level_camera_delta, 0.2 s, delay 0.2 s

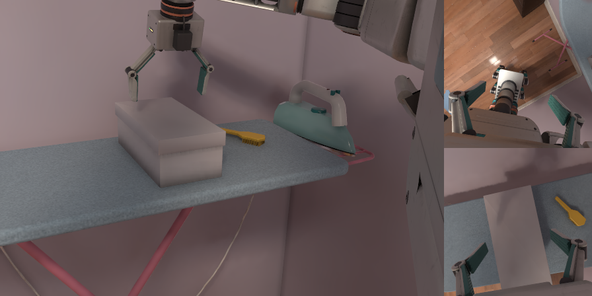R -105 258 992, -11 97 23, 88 -1 47, 144. L -72 10 331, 0 100 0, 29 0 96, 144. Camera 1281, 1 35 94, 100 -4 0

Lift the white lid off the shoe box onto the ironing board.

R499509499499500502500 L500500500
